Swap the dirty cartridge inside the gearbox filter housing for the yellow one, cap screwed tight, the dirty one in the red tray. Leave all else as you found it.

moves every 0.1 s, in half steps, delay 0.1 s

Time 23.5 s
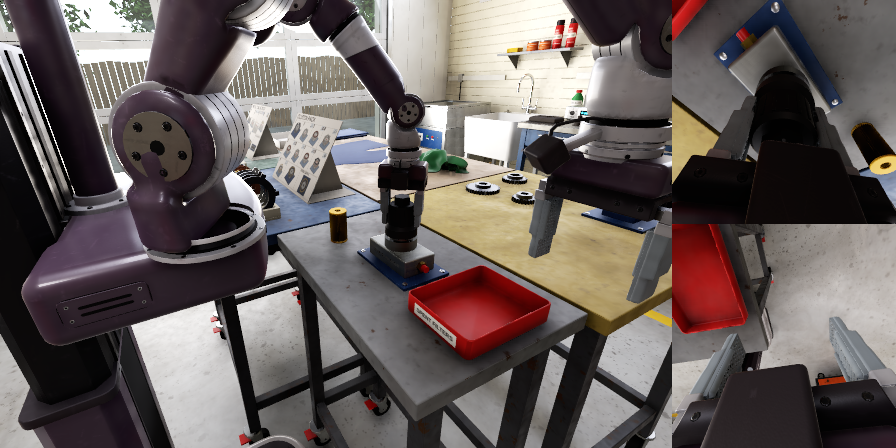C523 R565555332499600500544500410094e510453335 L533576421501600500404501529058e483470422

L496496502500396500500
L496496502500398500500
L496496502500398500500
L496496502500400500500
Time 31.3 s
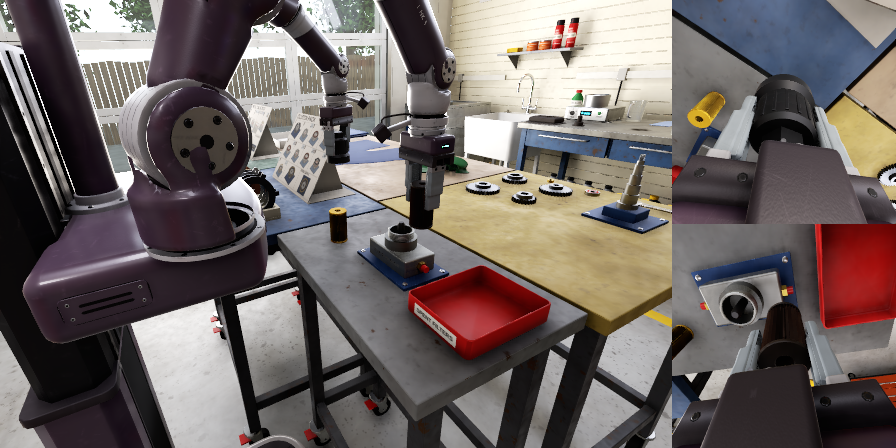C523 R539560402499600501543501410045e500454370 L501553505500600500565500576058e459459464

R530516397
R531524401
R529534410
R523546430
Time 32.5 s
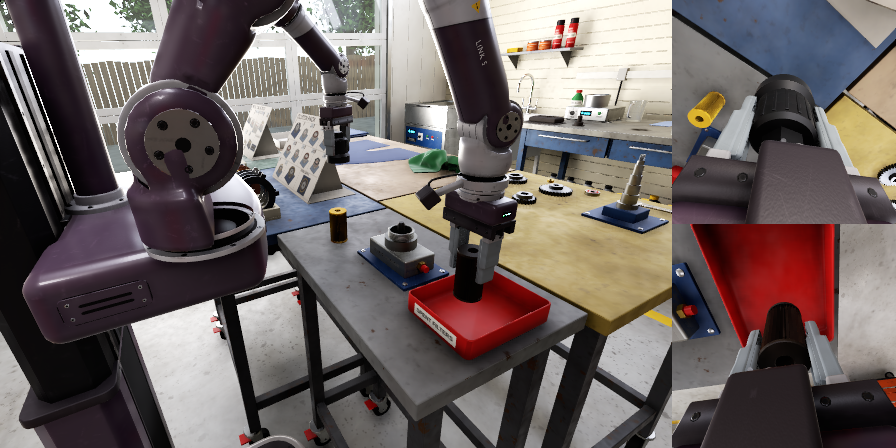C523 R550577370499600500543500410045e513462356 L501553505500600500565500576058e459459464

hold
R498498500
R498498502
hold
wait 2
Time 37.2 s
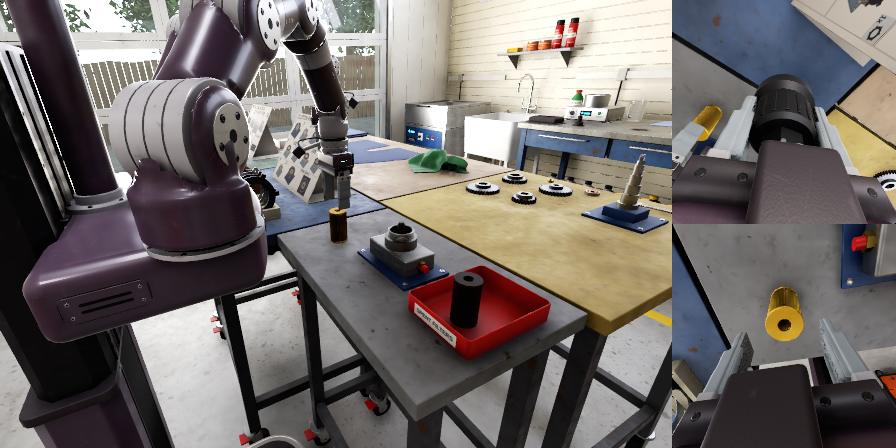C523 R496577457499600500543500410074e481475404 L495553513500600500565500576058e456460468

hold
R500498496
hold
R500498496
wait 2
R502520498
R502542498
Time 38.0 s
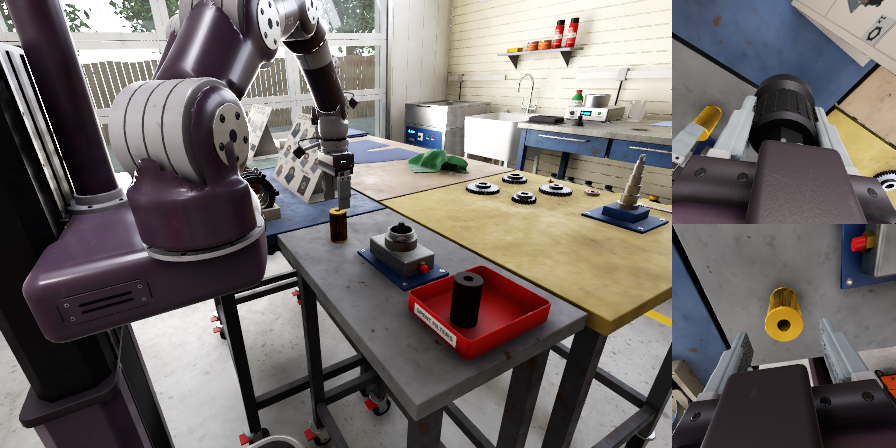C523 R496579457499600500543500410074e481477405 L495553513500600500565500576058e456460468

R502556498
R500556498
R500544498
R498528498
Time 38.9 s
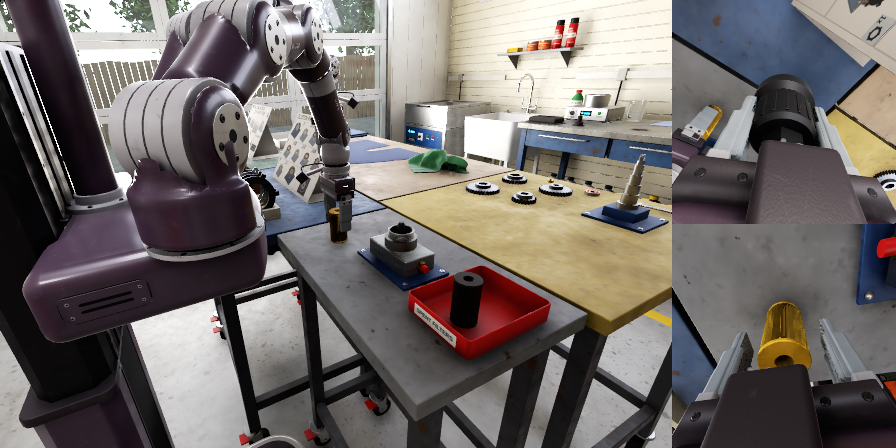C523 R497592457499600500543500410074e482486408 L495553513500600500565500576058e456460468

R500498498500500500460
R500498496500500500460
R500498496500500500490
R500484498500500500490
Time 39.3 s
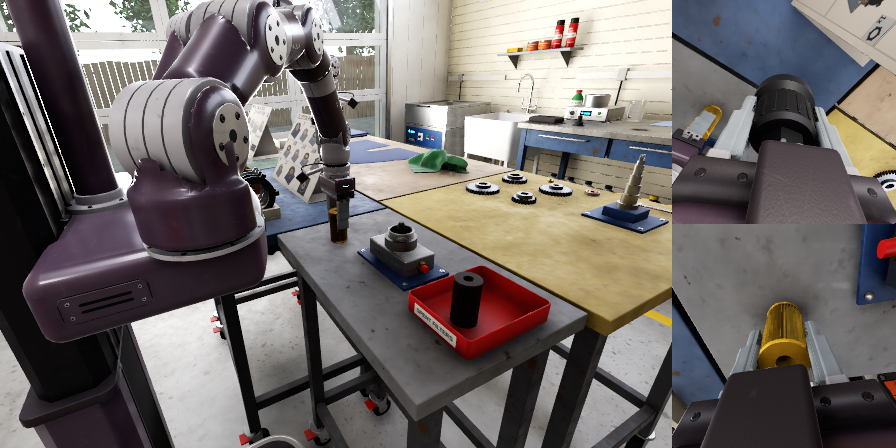C523 R497592457499600500543500410045e482486408 L495554513500600500565500576058e456460468

R498462498500500500490
R500434496
R502412494
R511400485
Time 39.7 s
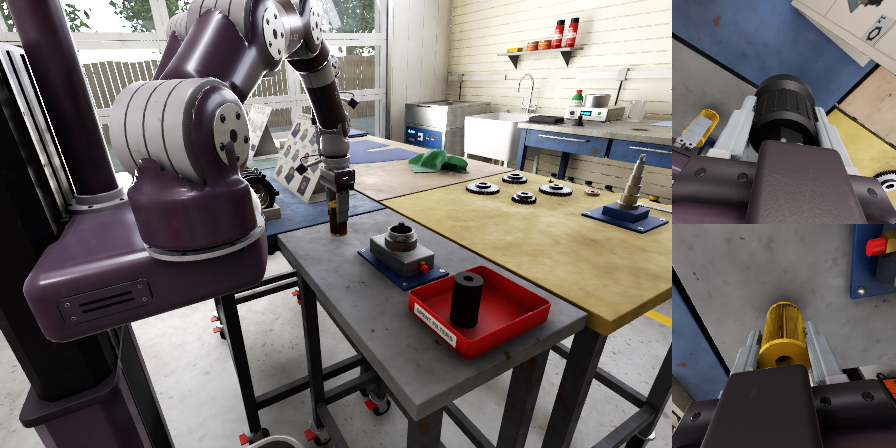C523 R497582457499600500543501410045e481477404 L495554513500600500565500576058e456460468

R522402472
R537416457
R554438442
R565462429
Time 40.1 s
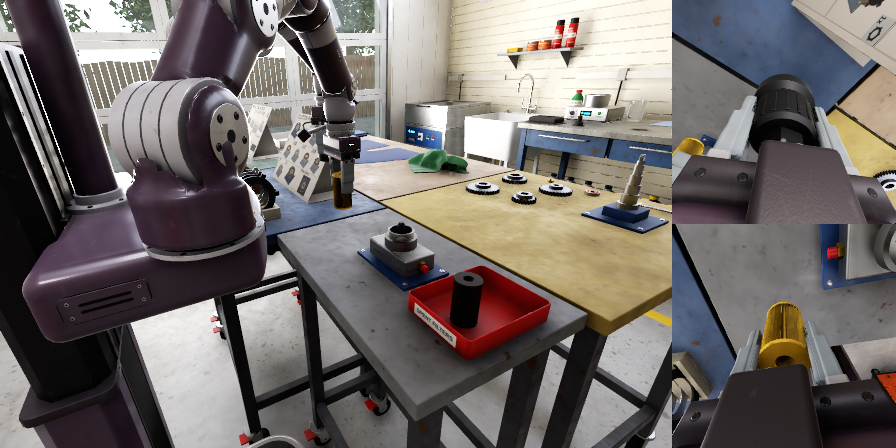C523 R502565452499600501543501410045e482467397 L495553513500600500565500576058e456460468

R568484423
R570498423
R572504422
R565506427
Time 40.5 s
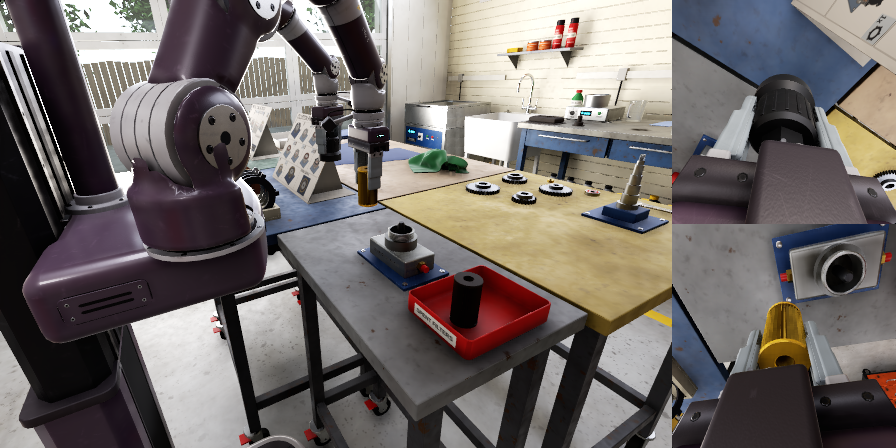C523 R517560437499600501543501410045e489460388 L495553513500600500565500576058e456460468

R556504438
R542504451
R530502466
R517500481500500498500
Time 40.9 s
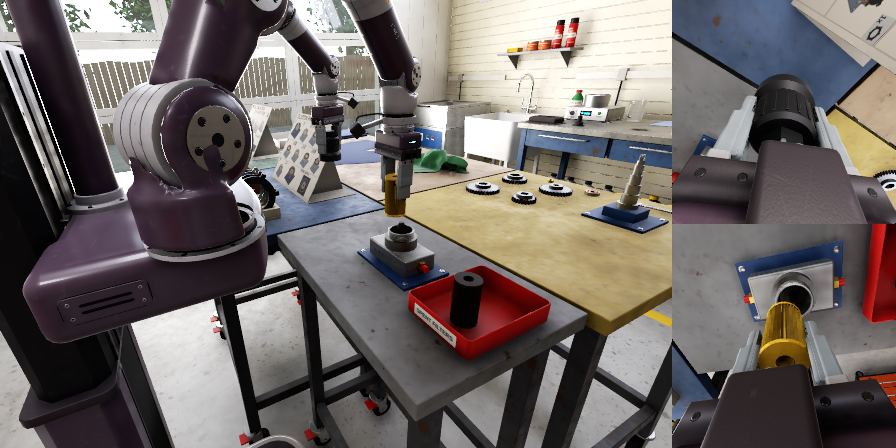C523 R529562424498600500543501410045e496459382 L495553513500600500565500576058e456460468

hold
R500498496
hold
hold
R500508496
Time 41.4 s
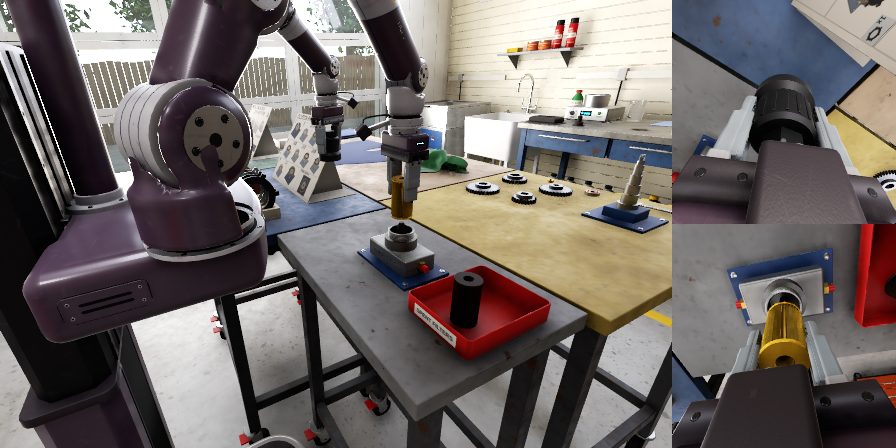C523 R531562422499600500543500410045e497459381 L495553513500600500565500576058e456460468

R498520498
R498524498
R500524498
R500530498
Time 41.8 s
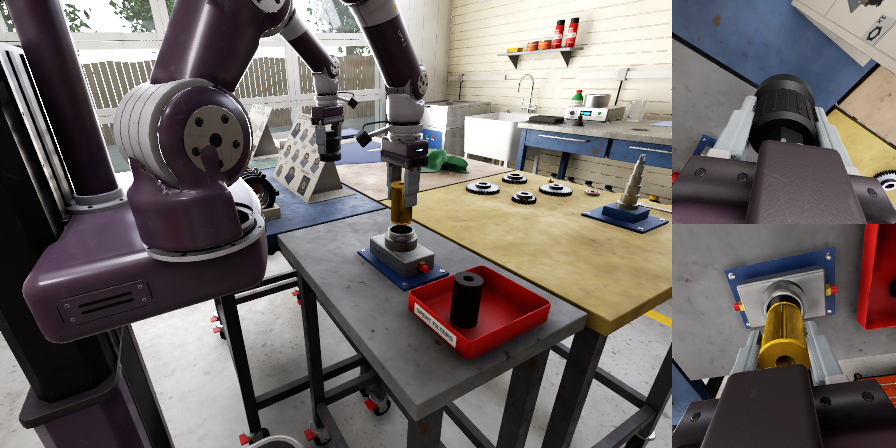C523 R531566422499600500543500410045e498461382 L495553513500600500565500576058e456460468

R498536496
R498542496
R500542498
R500534498
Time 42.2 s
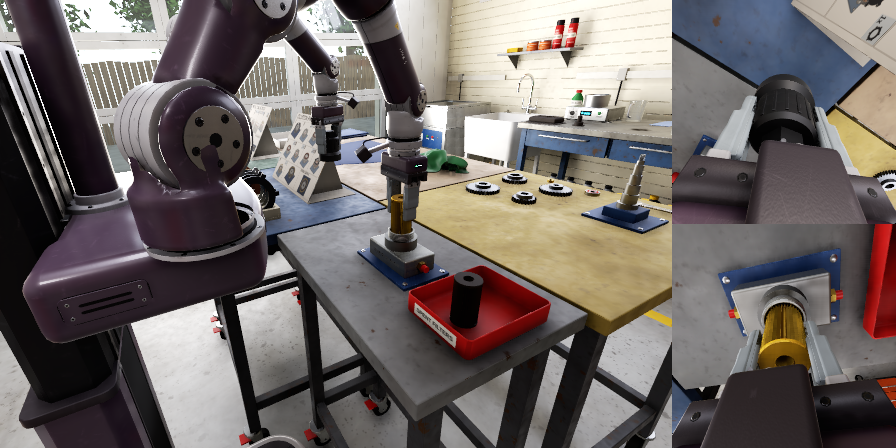C523 R531575422499600500543500410045e501467385 L495553513500600500565500576058e456460468

R498524496
R498510496
hold
hold
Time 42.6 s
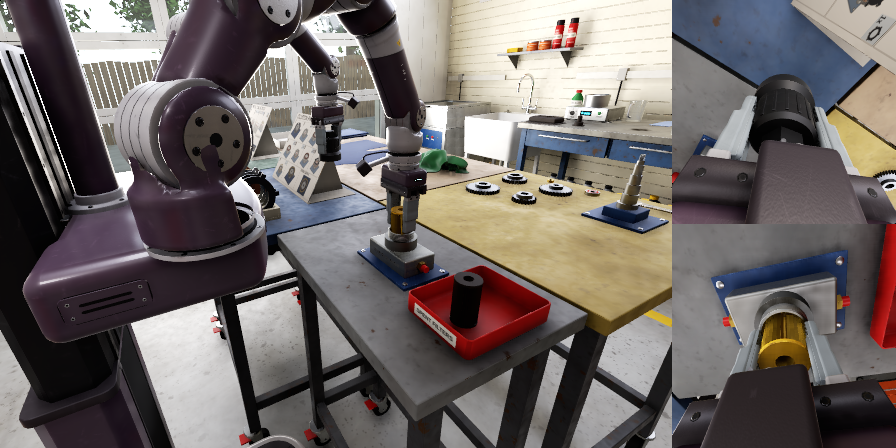C523 R531579422499600500543500410045e501469386 L495553513500600500565500576058e456460468

R500500498500500500525
hold
hold
hold
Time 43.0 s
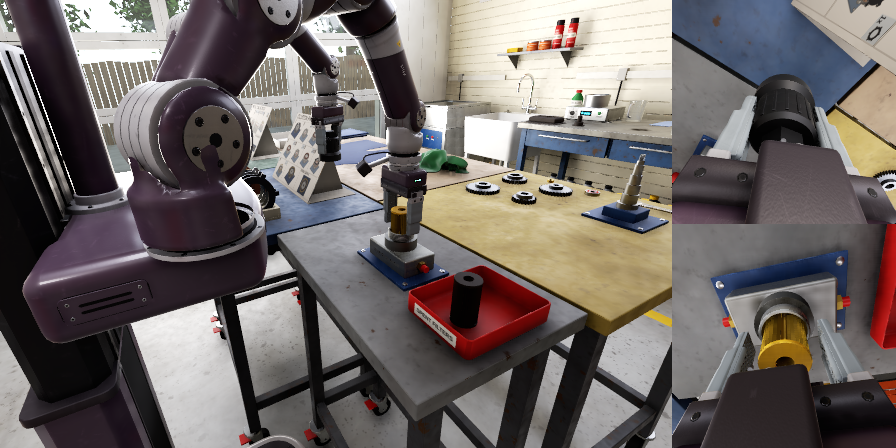C523 R531580422499600500543500410070e501470386 L495554513500600500565500576058e456460468

R498486496 L503496484
R498462496 L513496463
R500436494 L523496436
R499416490 L532496413
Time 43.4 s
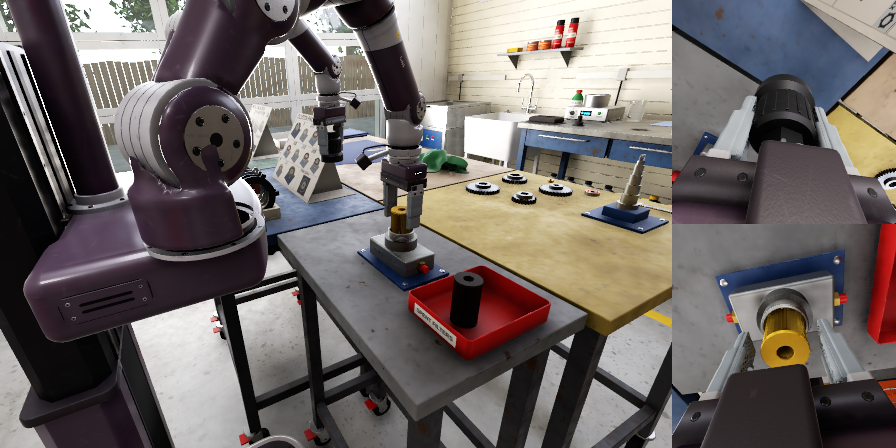C523 R531574422499600500543500410070e500467385 L497554508500600500565500576058e456459466

R502416470500500500506 L537496401
R506436441 L539496399
R510462417498500500506 L538498397
R513482403e504466450 L540496397e510498473
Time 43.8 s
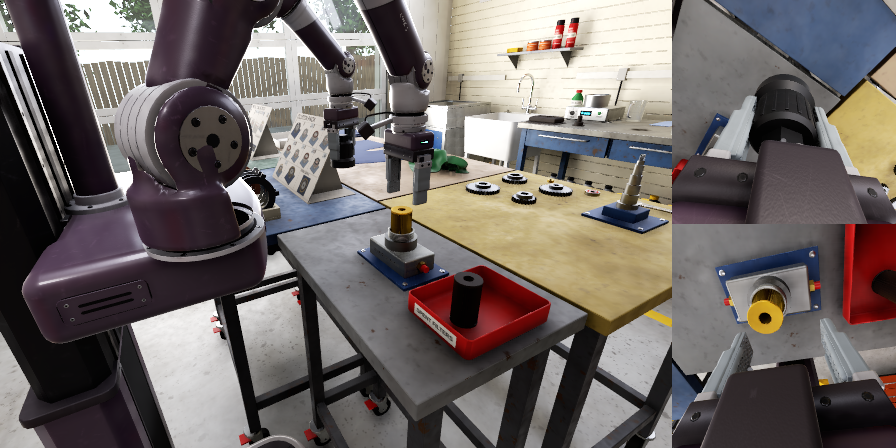C523 R532559414500600501543501410081e496456377 L505553488500600501565499576058e460455456

R512494397498500502504e506484475 L541496399e519492454
R512498395 L539496399
R512498393500500500506 L541498399
R510498393 L539498399
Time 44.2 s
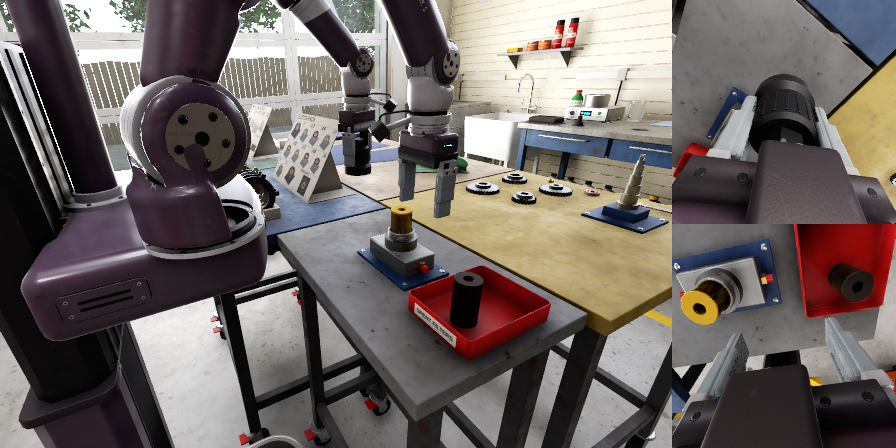C523 R536558392499600501543501410091e497450365 L514553466500600500565500576058e463453445

R510498395 L539498399
R510498397 L541498399
R511498405 L541498401
R508498417 L539496401
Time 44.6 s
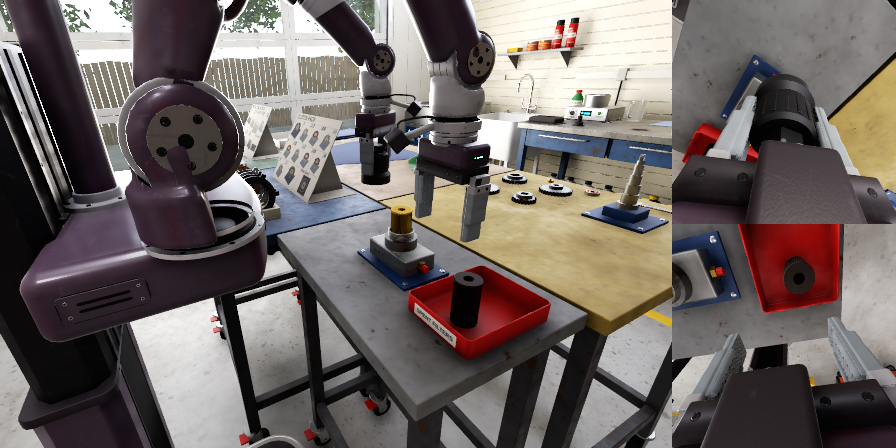C523 R539557370499600501544502410091e497447354 L523553444500600500565500576058e468454435

R505498437 L534498411
R503498458 L529500426
R500498476 L522506442
L515516461
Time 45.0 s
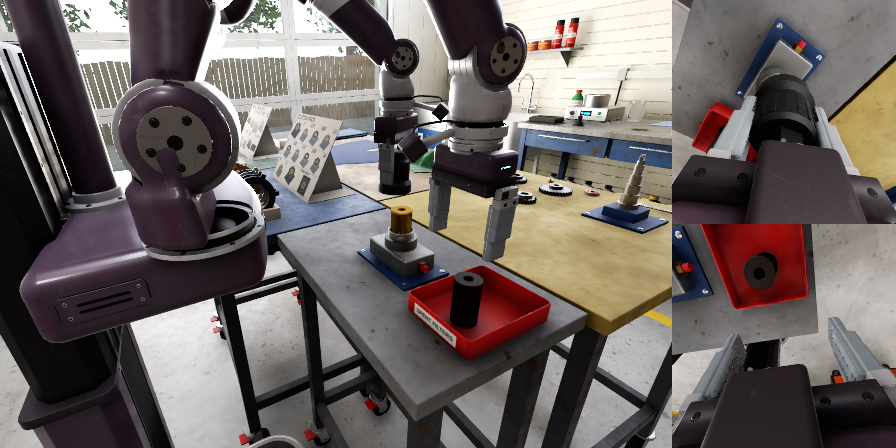C523 R541557358499600501543501410091e497446347 L531553426500600500565500576058e473457426

L510530475
L505546486
L501558492
L500564498
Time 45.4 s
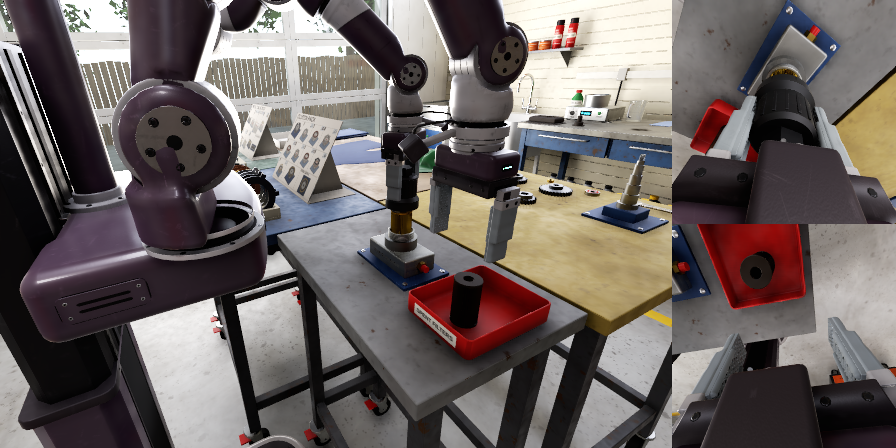C523 R541557357499600500543501410091e497446347 L533563421500600499565501576058e478463422

L498558500
L496544502
L496528502
L496520500
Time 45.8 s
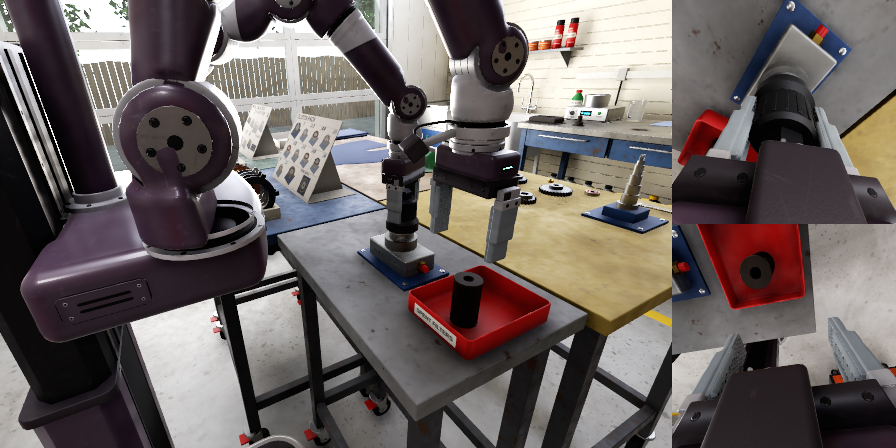C523 R541557357499600500543501410091e497446347 L533573421500600499565500576058e482468422

L498512500
hold
hold
hold
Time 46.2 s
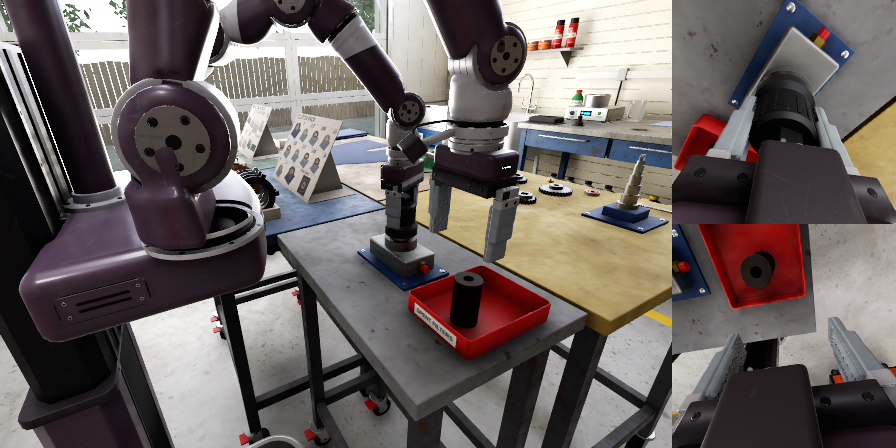C523 R541557357499600500543501410091e497446347 L533575421500600500565500576058e483470422

hold
hold
R498498502
hold
R498498502
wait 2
L500500498500514498500
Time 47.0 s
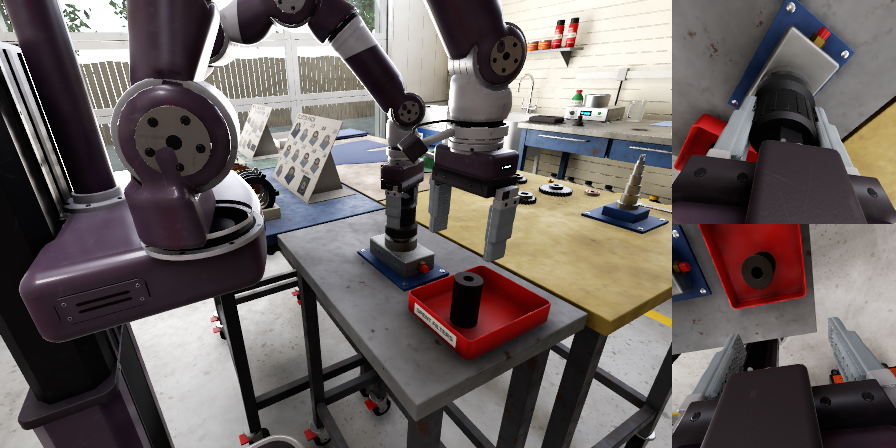C523 R541557358499600500543501410091e497446347 L533575421500600500565500576058e483470422

L500500498500536498500
L500500498500568498500
L500500496500594498500
L500500496500608498500
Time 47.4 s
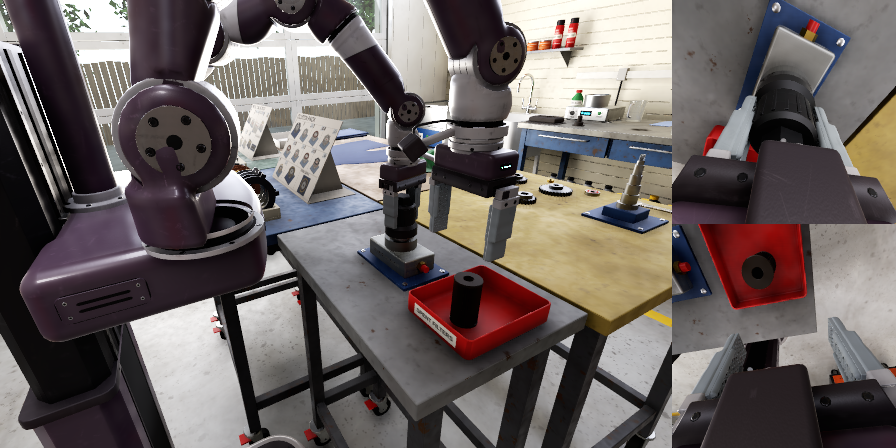C523 R541557358499600500543501410091e497446347 L533575421500600500583500555058e483470422

L500500496498612500500
L500500496498612500500
L500500496498610500500
L500500496498610500500
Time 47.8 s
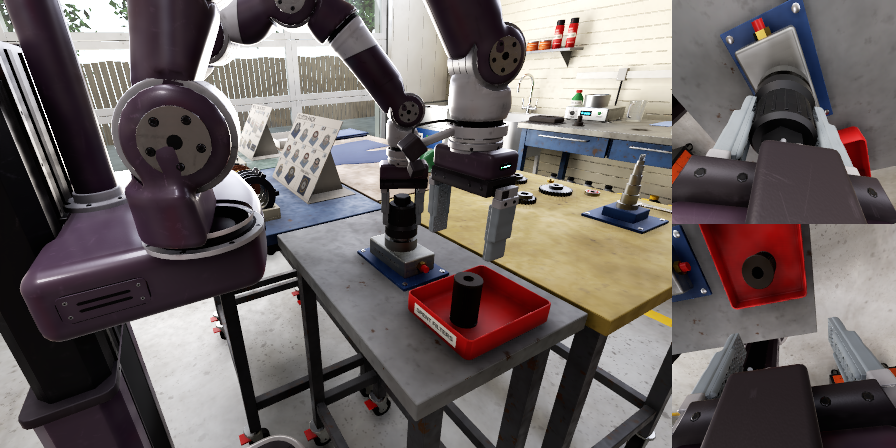C523 R541557358499600500543501410091e497446347 L533575421501600500594499467058e483470422

L500500496498610500500
L500500496498612500500
L500500496498612500500
L500500496498610500500
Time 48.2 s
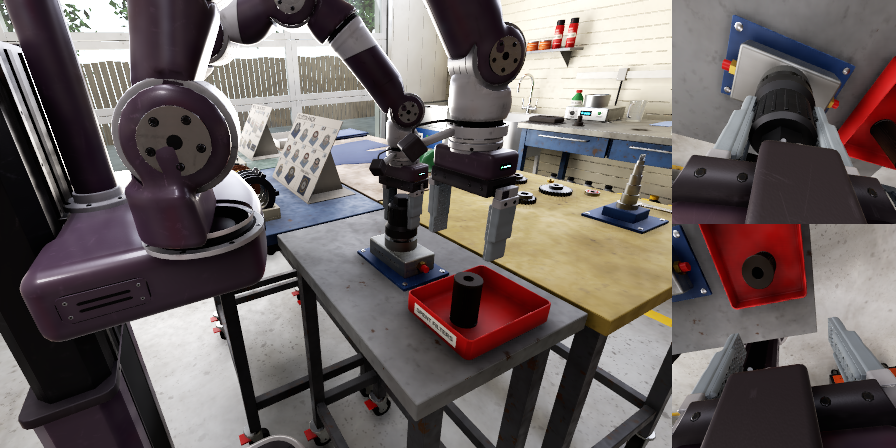C523 R541557358499600500543501410091e497446347 L533576421501600500549500413058e483470422

L500500496500612500500
L500500496500612500500
L500500496498612500500
L500500496500612500500
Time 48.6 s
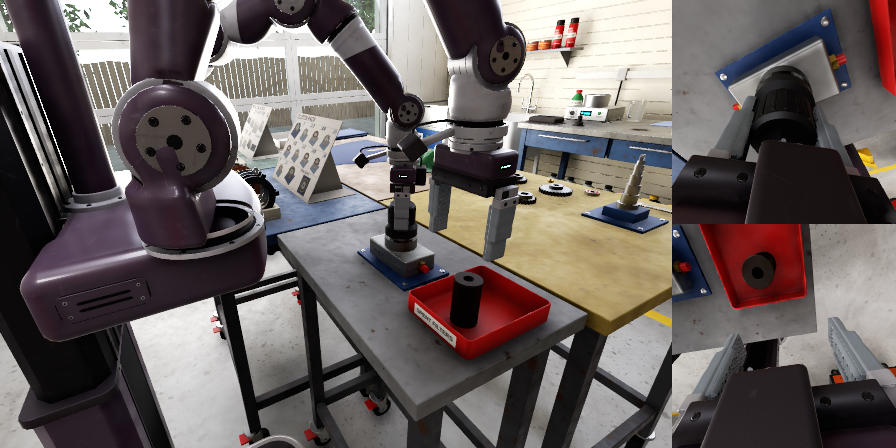C523 R541557358499600500543501410091e497446347 L533576421501600500469500405058e482470422

L500498496500612500500
L500498496500612500500
L500498496500610500500
L500498496500610500500
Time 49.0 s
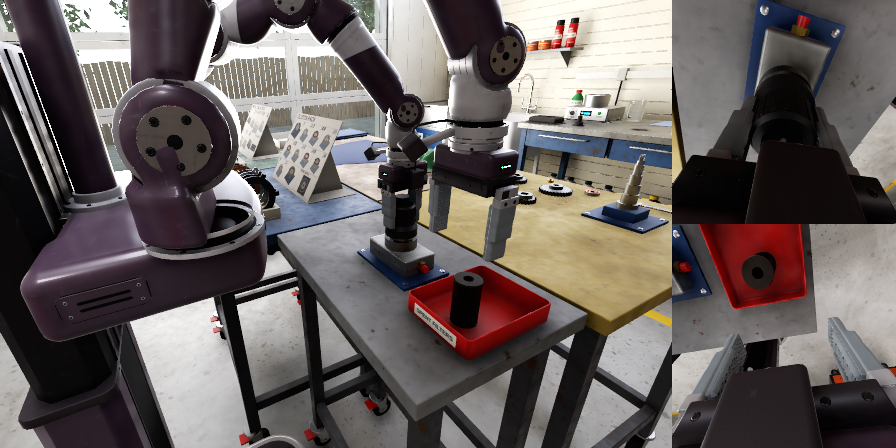C523 R541557358499600500543501410091e497446347 L533576421501600500409501459058e482470422

L500498496500612500500
L500498496500610500500
L500498496500608500500
L500498496500588500500
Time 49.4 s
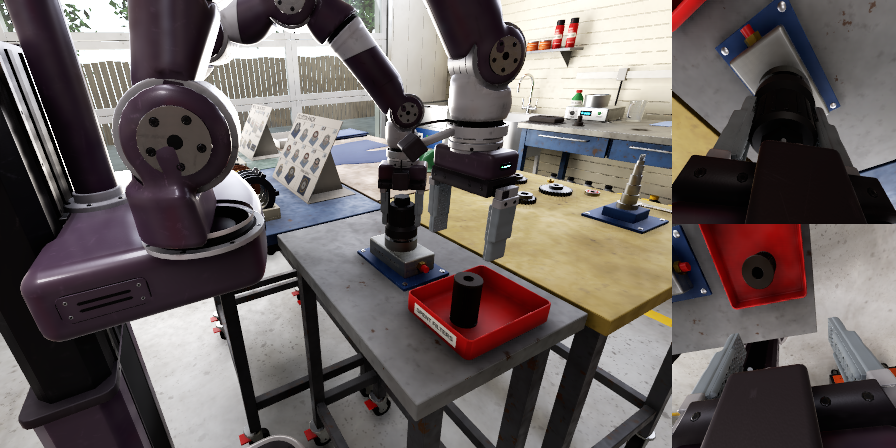C523 R541557358499600500543501410091e497446347 L533576421501600500408501540058e482470422

L500498496500562500512
L500498496500520500500
L500498498500478500500
L498498500500434500500
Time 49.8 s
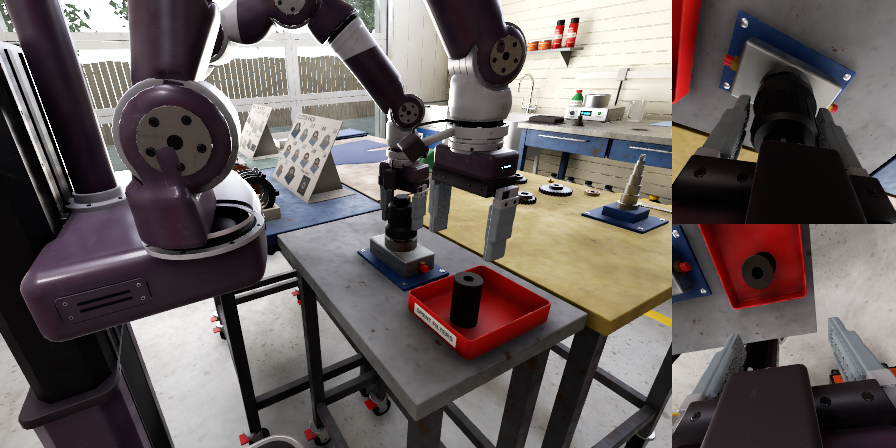C523 R541557358499600500543501410091e497446347 L533576420501600500434501575070e483471422

L496498502500404500500
L496498502500394500500
L496498502500392500500
L498498500500390500500
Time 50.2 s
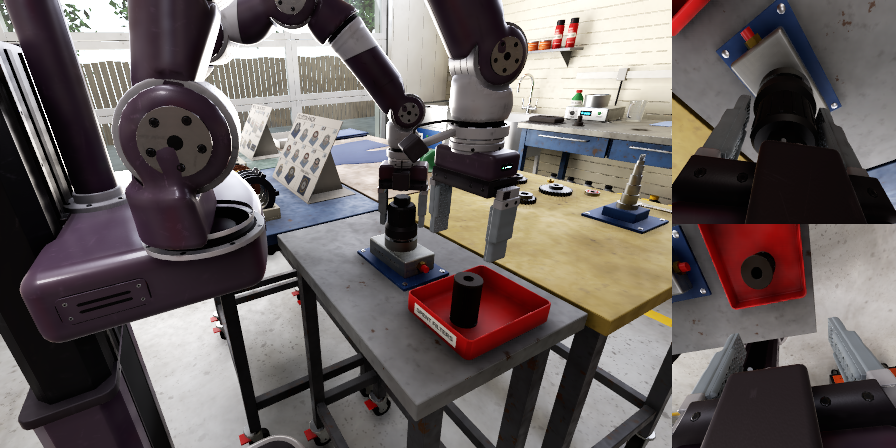C523 R541557358499600500543501410091e497446347 L533576420501600500403501522070e482471422

L498498500500390500500
L498498500500390500500
L498498500500390500500
L496498500500390500500
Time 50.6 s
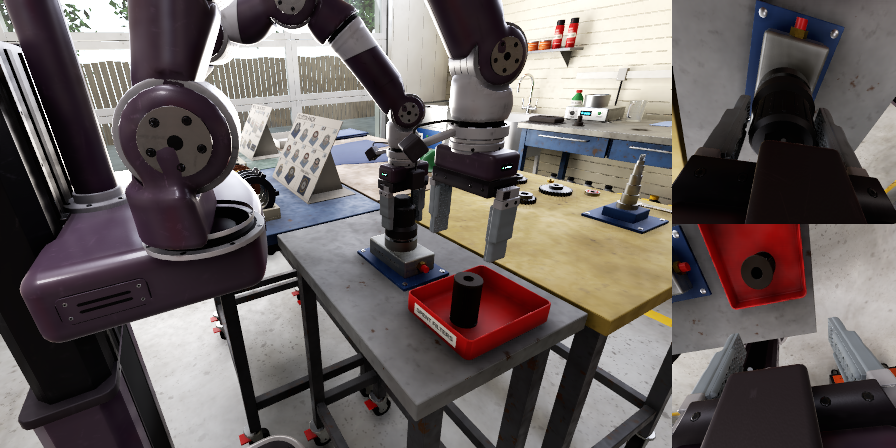C523 R541557358499600500543501410091e497446347 L533576420501600500418501443070e482471422

L496498500500390500500
L498498500500390500500
L498498500500392500500
L498498500500390500500
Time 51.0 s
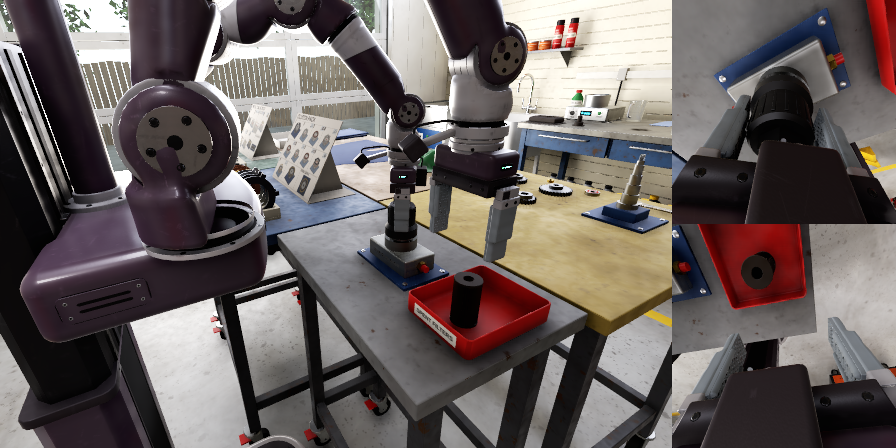C523 R541557358499600500543501410091e497446347 L533576420501600500487500401070e482471422

L496498502500390500500
L496498502500390500500
L498498500500392500500
L498498500500390498500
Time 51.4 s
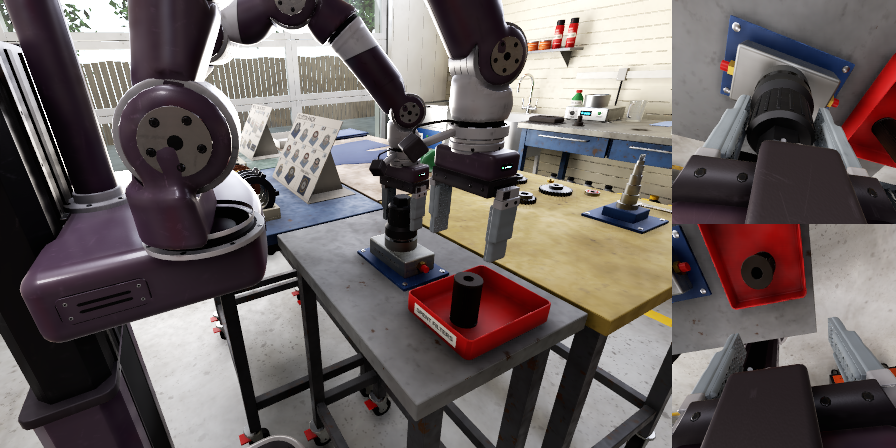C523 R541557358499600500543501410091e497446347 L533576420500600500564500423070e482471422

L498498500500390498500
L496498500500390500500
L496498500500390500500
L498498500500392500500
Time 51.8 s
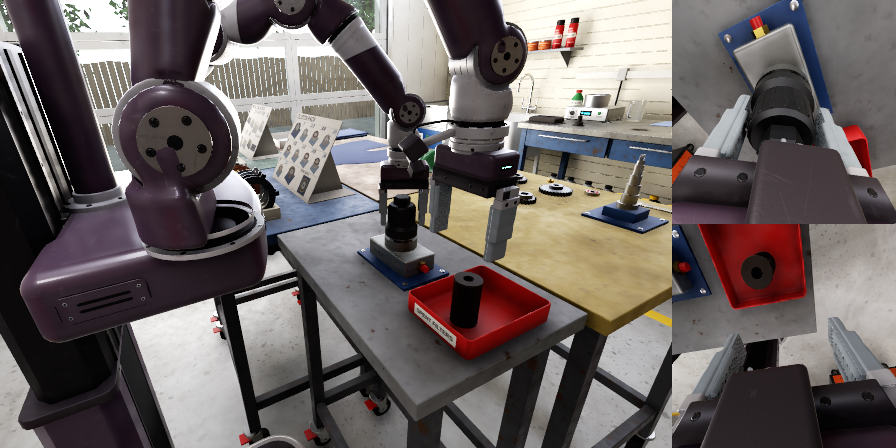C523 R541557358499600500543501410091e497446347 L533576420500600500600500497070e482471422

L498498500500394500500
L498498502500414498500
L498498502500440498460
L496498500500482500460
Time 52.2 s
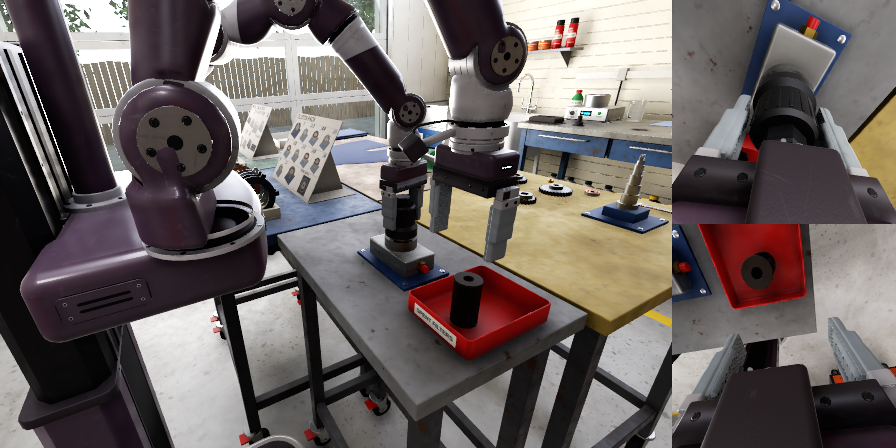C523 R541557358499600500543501410091e497446347 L533576420501600499575500566070e482471422

L496498500500524500460
L496498500500566500490
L496498500500596500490
L498498500500608500490
